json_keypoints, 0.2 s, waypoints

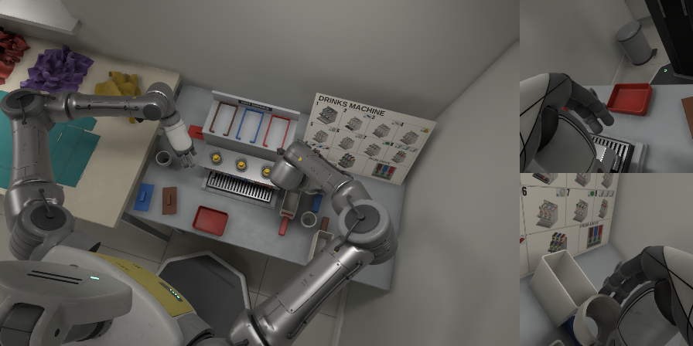R 634 -173 182, 1 0 -100, 65 -76 1, 51, tips 13 17 134, 26 84 135, 7 84 135, -11 47 60. L 476 251 203, 1 0 -100, 46 89 0, 57, tips 13 -14 134, 26 -87 135, 7 -87 135, -11 -44 71. Base. Camera 258 -215 1271, 27 19 -94, 56 -83 0
{"right": {"points": [633.3, -172.6, 302.4, 611.0, -145.9, 182.2, 656.9, -200.0, 182.6], "thumb": [13.1, 17.1, 134.1], "index": [26.2, 84.4, 135.0], "middle": [6.6, 84.3, 135.2], "ring": [-10.8, 47.0, 60.2]}, "left": {"points": [475.7, 251.5, 323.0, 494.1, 285.4, 203.0, 458.6, 217.4, 202.9], "thumb": [12.6, -14.0, 133.6], "index": [25.8, -87.1, 135.3], "middle": [6.8, -86.8, 135.0], "ring": [-11.0, -43.6, 71.2]}, "base": [0.0, 0.0, 0.000]}

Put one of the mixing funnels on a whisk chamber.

{"right": {"points": [622.5, -126.5, 329.5, 603.3, -105.4, 209.6, 641.5, -146.7, 209.5], "thumb": [14.1, 32.0, 131.7], "index": [25.4, 77.0, 134.1], "middle": [7.1, 76.8, 133.2], "ring": [-10.8, 47.1, 60.2]}, "left": {"points": [475.6, 251.3, 323.1, 494.1, 285.3, 203.2, 458.6, 217.2, 203.0], "thumb": [12.9, -13.9, 133.7], "index": [25.8, -87.0, 135.4], "middle": [6.8, -86.6, 135.0], "ring": [-11.0, -43.6, 71.3]}, "base": [-0.1, 0.0, 0.000]}
